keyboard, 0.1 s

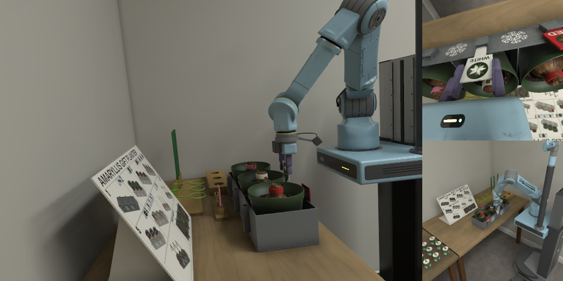R 224 224 869, 0 100 -1, 9 -1 -100, 49. Base. Camera 369, -1 12 99, 100 9 0

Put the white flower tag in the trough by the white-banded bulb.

> f1 x5
